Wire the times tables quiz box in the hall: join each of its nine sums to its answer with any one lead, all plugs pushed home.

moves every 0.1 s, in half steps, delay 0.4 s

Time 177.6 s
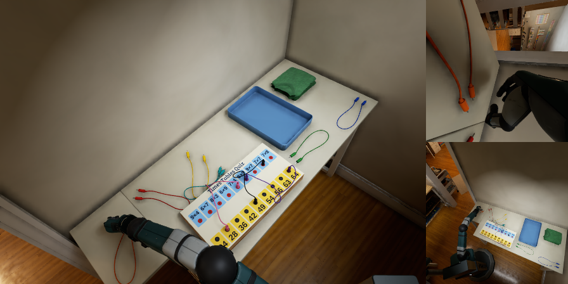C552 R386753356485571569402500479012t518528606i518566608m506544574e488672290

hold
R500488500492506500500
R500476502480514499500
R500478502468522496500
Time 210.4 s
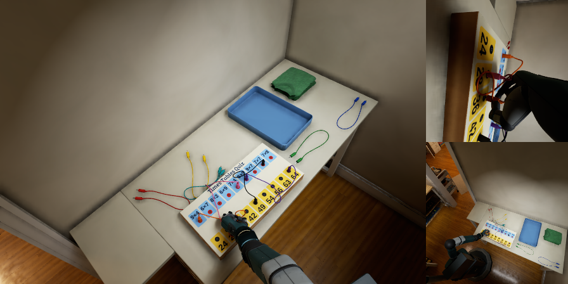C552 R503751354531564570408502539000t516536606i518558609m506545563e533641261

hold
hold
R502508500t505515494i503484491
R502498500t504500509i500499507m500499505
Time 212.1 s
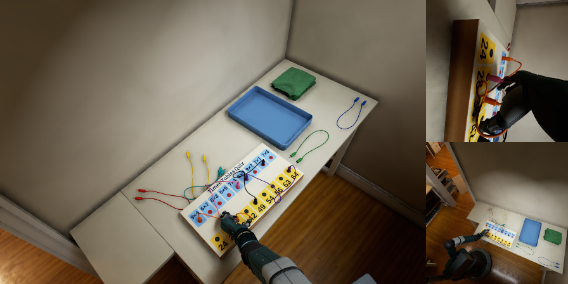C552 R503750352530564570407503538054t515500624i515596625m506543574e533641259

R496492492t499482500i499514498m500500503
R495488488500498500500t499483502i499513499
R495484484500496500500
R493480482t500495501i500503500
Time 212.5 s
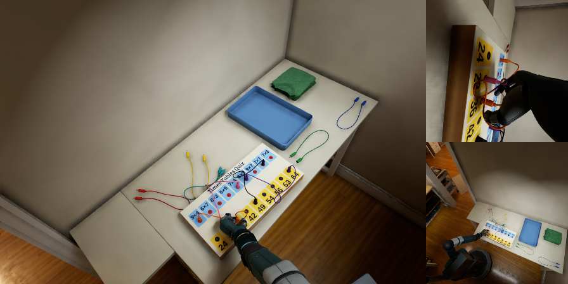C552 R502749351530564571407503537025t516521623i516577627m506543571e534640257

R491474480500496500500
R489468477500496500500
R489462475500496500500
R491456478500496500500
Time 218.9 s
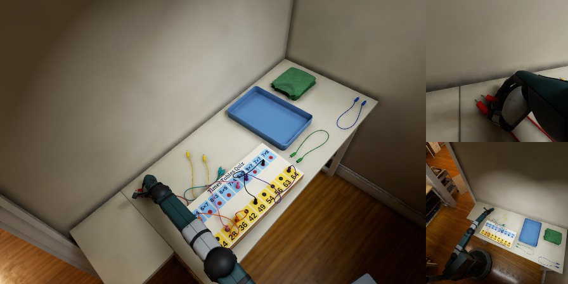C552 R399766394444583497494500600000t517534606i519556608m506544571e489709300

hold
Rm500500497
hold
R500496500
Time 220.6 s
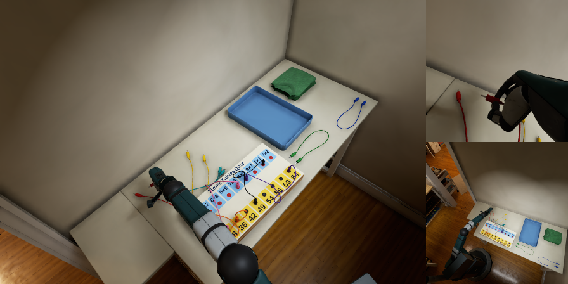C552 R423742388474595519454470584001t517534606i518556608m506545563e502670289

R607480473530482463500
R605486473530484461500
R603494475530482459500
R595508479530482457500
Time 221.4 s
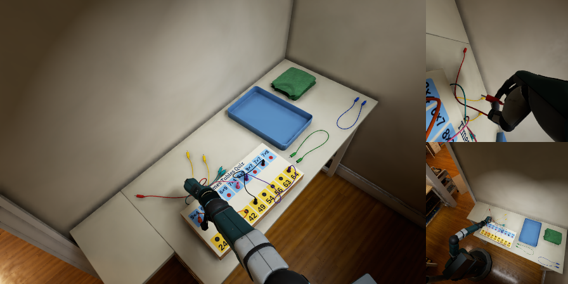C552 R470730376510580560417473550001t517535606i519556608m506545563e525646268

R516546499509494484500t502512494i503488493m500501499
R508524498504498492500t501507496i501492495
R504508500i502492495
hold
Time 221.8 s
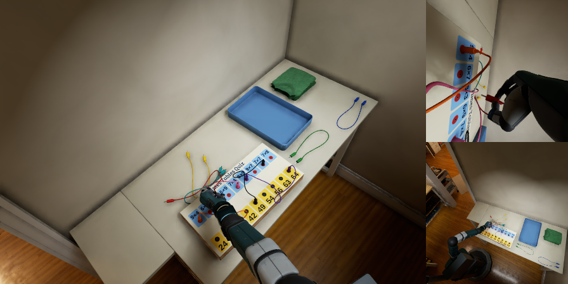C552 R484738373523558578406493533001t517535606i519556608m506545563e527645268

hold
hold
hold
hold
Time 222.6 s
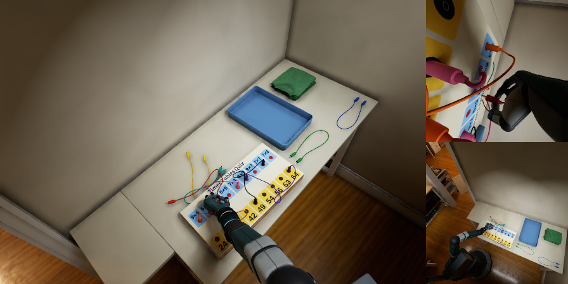C552 R487744373525553581404499530002t517535606i519556608m506546562e526647271

R504452506465492470500
R508460506458490464500t502509495i502490494m500500501
R512474507454488464500t502511495i502488493
R514488509454488466500t502513493i501486491
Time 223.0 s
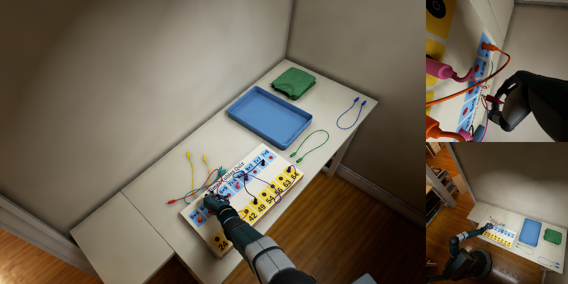C552 R487741373526555579404503529002t517535606i519556608m506546562e527645269

R515500511452486466500t502515492i501485490
R515510511450486468500t502517490i503484489
R515518511449486470500t503517490i503483489
R515528511449484471500
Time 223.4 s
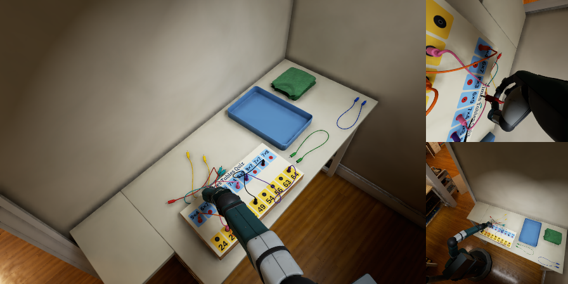C552 R489733374536568564407533517002t518534606i521556608m506546563e528644267

R515538511449484473500
R511552511449484477500
R508562508451484480500
R504570504465488486500
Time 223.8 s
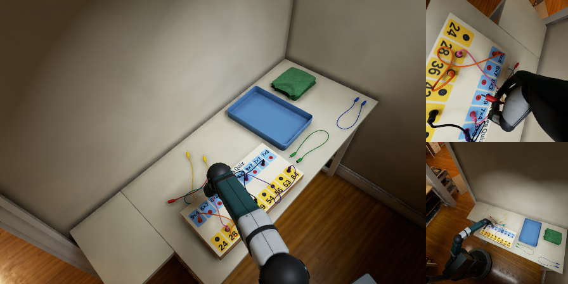C552 R492734375548578541418556490001t517535606i519556608m506546563e523653281

R498570500480494493500
R486544495492494498500t502516491i503485490
R472516493498494500500t502512494i502488493m500500499
R466502492502494500500t501509496i502491495
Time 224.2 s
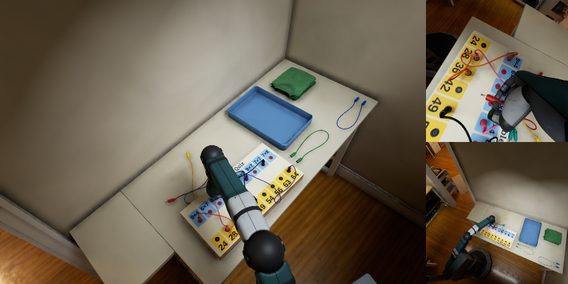C552 R495744376558580518431559458001t518535606i519556608m506546563e516674300

R470494493502496500500
R482464495504498502500
R494434498510502504500
R500436496527510511500
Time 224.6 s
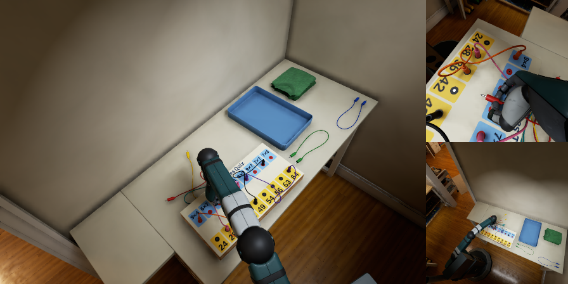C552 R492754375559579514435557449001t518535606i519556608m506546563e513683305

R500456494543518518500
R500468492549520524500t502510495i500490494
R500474492549520526500t502512494i501488493m500500501
R498480492549518528500t502514493i501486492
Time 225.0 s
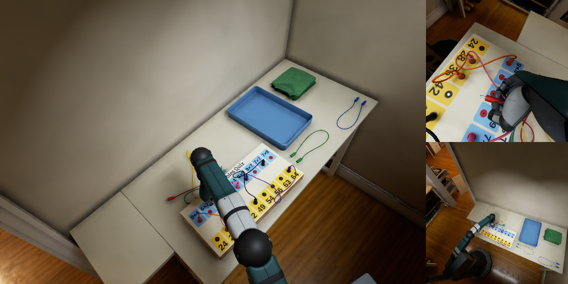C552 R488746375558580518435558451002t517534606i521556609m506546562e512679302

R498484492549518530500t502516491i503485490
R496490492548518532500t503517490i504484489
R496496492546516534500t503519489i504482488
R494504492546516536500
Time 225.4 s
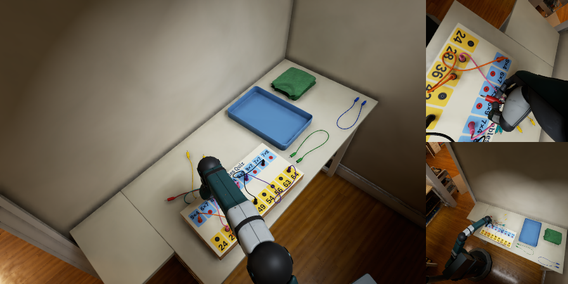C552 R488739374549579537421558482001t517534606i518556608m506546562e520657285

R496510494546514536500
R498522494542512536500
R498532496538510534500
R498534496529506525500
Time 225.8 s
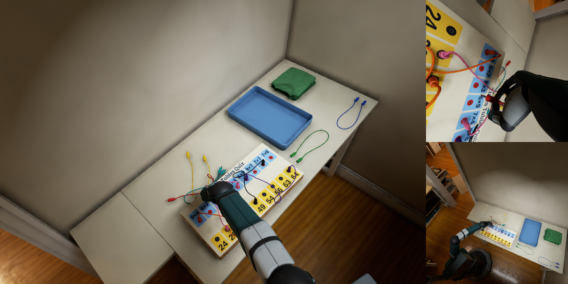C552 R487736374538571559409539512001t517535606i519556608m506546563e526646270

R500530498517502515500
R500518500508502506500
Rt502515491i503485490m500500499
Rt501511494i502489493
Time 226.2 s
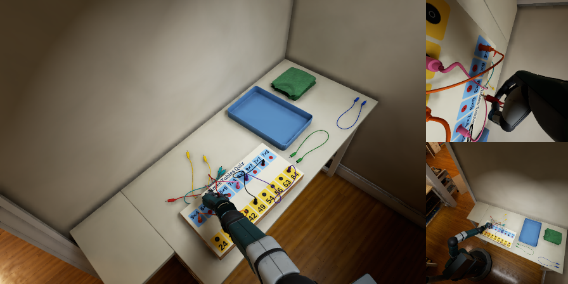C552 R486740373527558577404507528001t517534606i519555608m506546563e528645268

Rt501509496i502491495
hold
hold
hold
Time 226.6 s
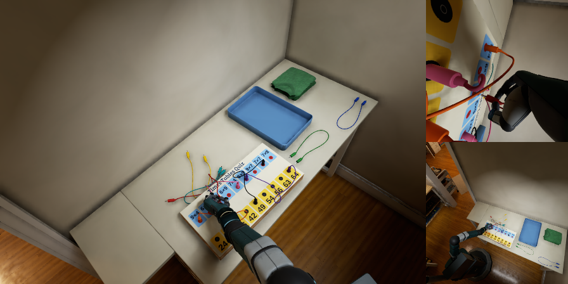C552 R486744373524554581405498530001t517534606i519555608m506546563e526646271

hold
hold
R500486500496498494500
R498474502491496488500
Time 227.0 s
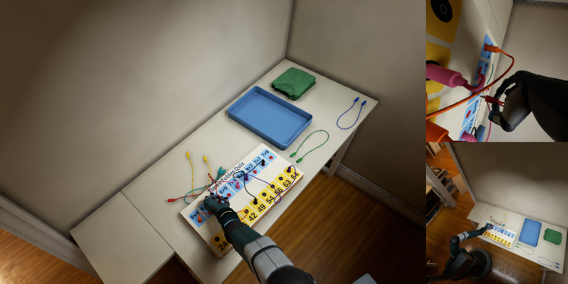C552 R486744373524554581405498530001t516534607i520555609m507546562e526647271

R498466502481492477500
R500464504472488467500
R502474506466484460500t503512494i501489494m500500501
R502484506464480458500t503514492i502488492
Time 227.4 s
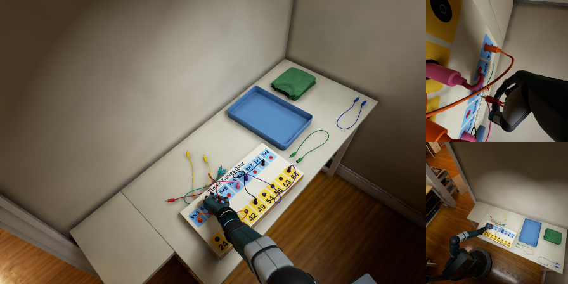C552 R486743373525554580404500530002t516534607i520555609m507546562e527646270

R500494508460478460500t503515491i502486491
R502502508458478462500t503517490i503485490
R504512508458476464500t503519489i504483488
R504518508458476466500
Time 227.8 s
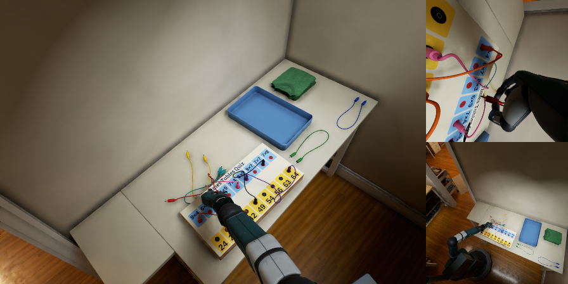C552 R487736373531562572405526519001t516534607i520555609m507546562e528644267

R504522508457474470500
R504528508455472472500i504482488
R504540508453472474500
R502550508455474478500
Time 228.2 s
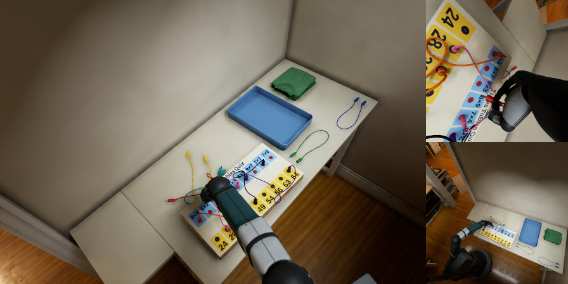C552 R487737375540572558417554490001t516534606i519555608m506546563e524650276

R504558504469484486500
R506556502486494493500
R516534503496502498500t503518490i504484489
R526512505t503514493i503487492m500500499
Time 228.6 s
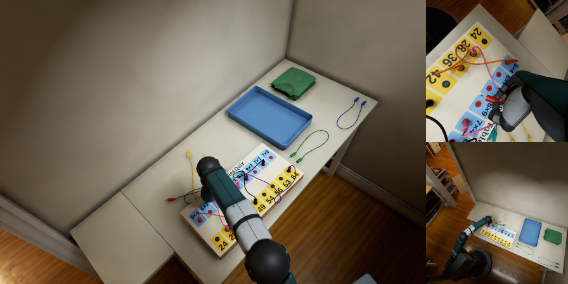C552 R488743376545579541436561454001t516534606i519555608m506546563e517664292

R532502508500506500500t502510495i502491494
R532498508500508500500
R528486507500506500500
R520470505502504500500
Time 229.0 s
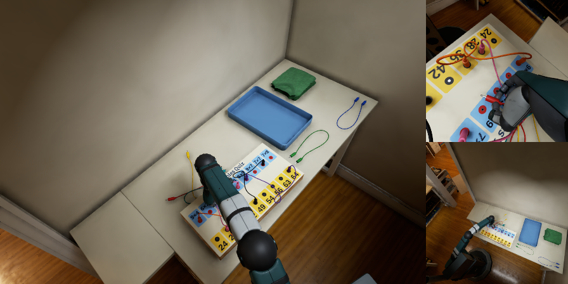C552 R490754376548581532443557441001t516534607i519555609m506546563e514675300

R510442500510508502500
R502420496520512507500
R494422492531518514500
R488440491541522518500
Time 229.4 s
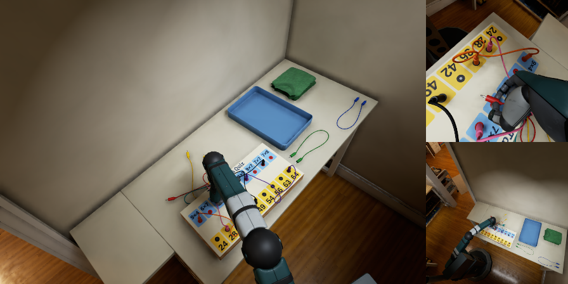C552 R496753378550581530441557443001t516534607i519556608m507545562e517674300

R485456489547524524500t502511495i502489494m500500501
R483466487547524528500t502513494i502488493
R479476485547524530500t503515492i503486491
R477484485544522534500t503516491i503485490
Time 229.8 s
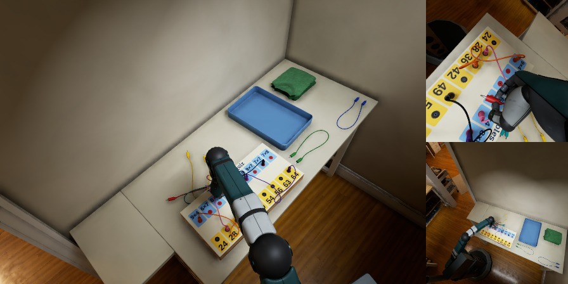C552 R497738378548579538433561458001t516534607i519556608m507545562e521662292

R475490485544520536500t504518490i502483489
R475498485542518538500t504520488i504482487
R477510487540516540500
R481520487540514542500
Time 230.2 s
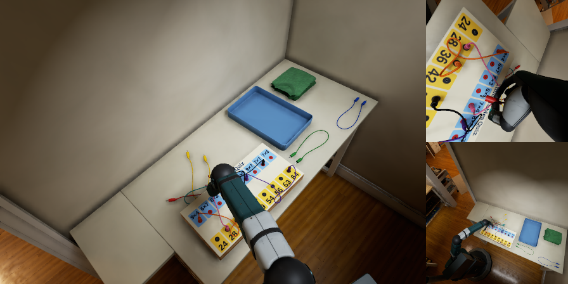C552 R494730376542572556416555493001t516534607i520556609m507545563e526648274

R485534489538512542500
R490544492532510538500
R494546496523506527500
R496540498513502515500
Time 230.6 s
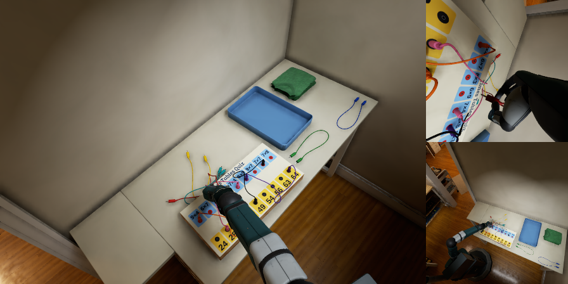C552 R489729374532562572406527520001t517535606i519556608m507545563e530643264

R498522500t503518490i504483489
R500508500502500502500t502513493i503486492m500500499
Rt501509496i502490495
hold
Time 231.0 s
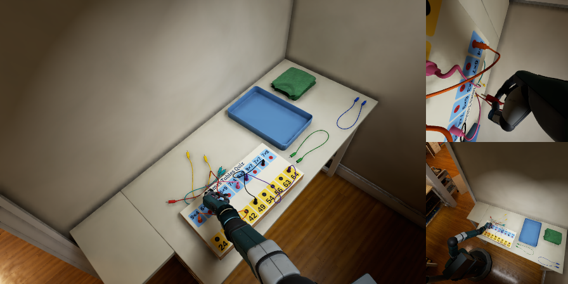C552 R486737373523551583405495530001t517535606i519556608m507545563e528645267

Ri502490494
Rt502510495
hold
hold
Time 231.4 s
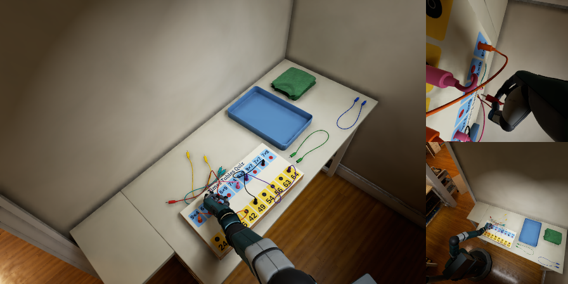C552 R486740373522549584405491530001t517534607i519556609m507545562e527646270

hold
hold
R500486500496498494500
R500472502491496488500
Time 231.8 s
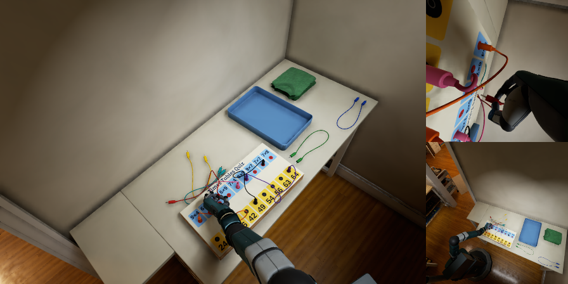C552 R486740373522549584405492530001t517534607i518556609m507545562e527646270

R500466502479494477500
R500468504468490466500
R502476506462486460500t502512494i503488493m500500501
R502486508460484458500t502514493i503487492
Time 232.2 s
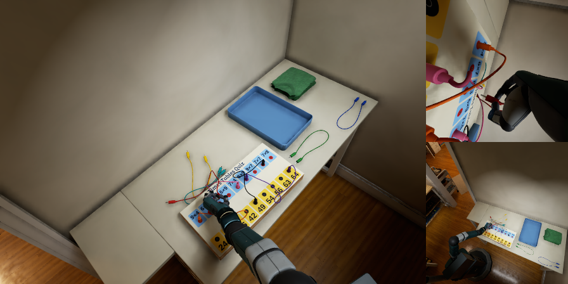C552 R486738373523550583405495529001t517534607i518556609m507545562e527645269

R504496508458482460500t502515491i503485490
R504504508458480462500t503517490i504484489
R506510508458478464500t503519489i504482488
R506516508456478464500t503519488i504482487
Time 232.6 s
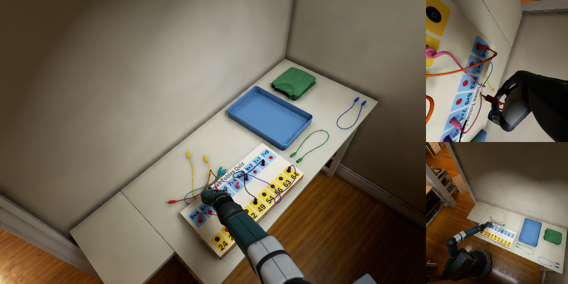C552 R487733374531562572405526519001t517534607i518555609m507545562e529643265

R506522510454476468500
R506526510451476470500
R506534508451476472500
R506544508451476476500
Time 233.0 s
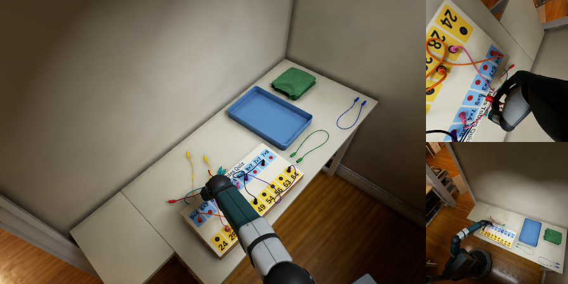C552 R488734375540572557416554491001t517535607i519555609m507545563e525648273

R504560506455478480500
R502570506463480484500
R506558504478490491500
R514536503492500498500
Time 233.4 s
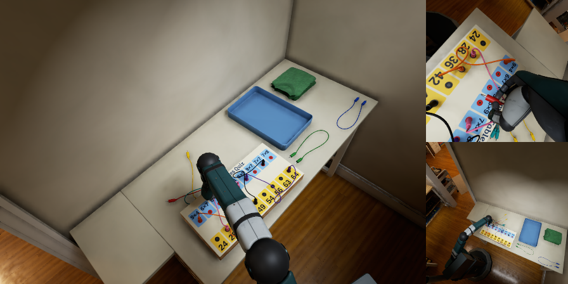C552 R489741376548579537434561456001t517535606i519555609m507545563e518662290

R522516503500504500500t503518490i504483489
R528506505500506500500t502514493i503487492m500500499
R532500508500508500500t502509495i502490494
R532496508500506500500
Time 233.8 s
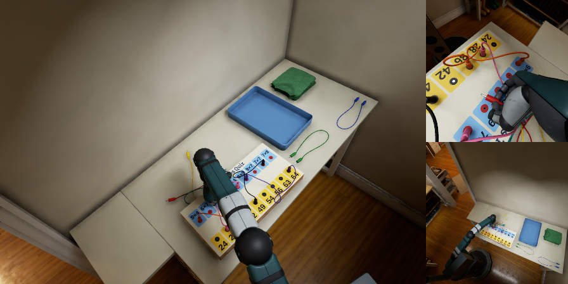C552 R490753377552582524445554436001t517535606i519555609m507545563e512682304

R526478505500504500500
R516456503502504500500t501510495
R506432498514508505500
R496416496528514509500
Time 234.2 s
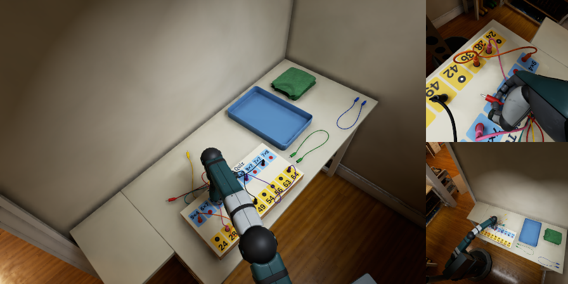C552 R497754378553582522442554438001t517534607i518555609m507545562e515682305

R490422492541518514500
R487442489549520518500
R483458485551520523500t502511495m500500501
R479468483551520527500t502513494i502488493
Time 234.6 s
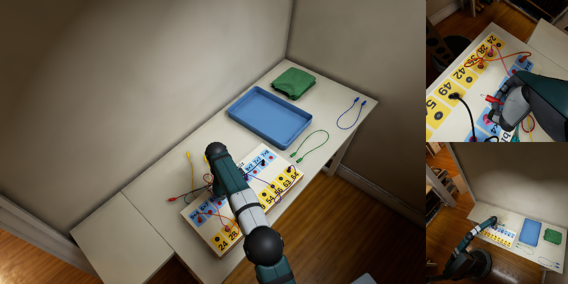C552 R500743379552581525438557445001t517534607i519555609m507545562e518676302

R475480485549518528500t502515492i503486491
R473488485548516532500t502517491i502485490
R471496483548516534500t503518489i501483488
R473504483546516536500t504520488i503482487
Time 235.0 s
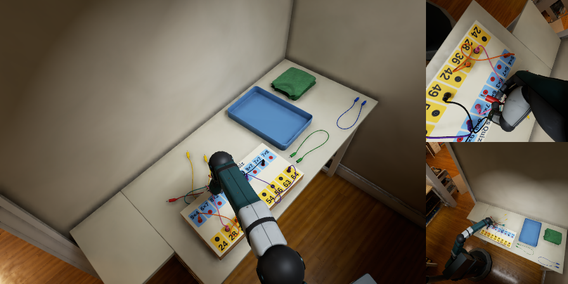C552 R496731377546576547423560478001t517534607i519555609m507545562e524655284

R475518485544514538500
R479532487542512540500
R483550489540510540500
R488562493536508536500
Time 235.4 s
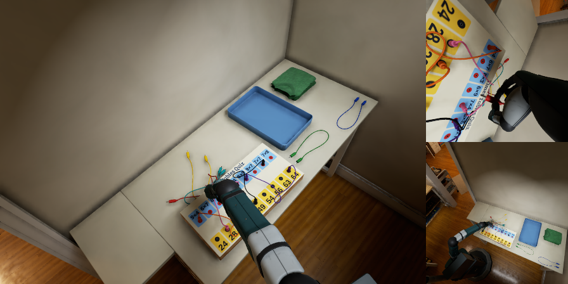C552 R491728375536565567410542508001t516534607i519555609m507545563e529644268

R492560496525504525500
R496546496513502513500
R498526498t503518490i504483489
Rt503514493i503487492m500500499
